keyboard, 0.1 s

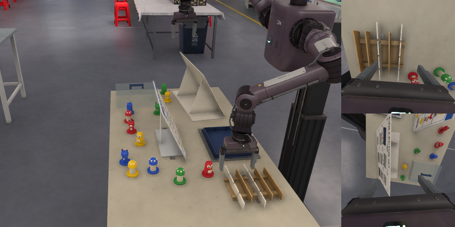R 83 425 1759, 0 100 0, -92 0 -40, 110. L 269 730 998, 0 100 0, -99 0 -12, 110. Base. Camera 840, 1 46 89, 100 -3 0

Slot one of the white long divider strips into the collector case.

L> f1 s2 x40
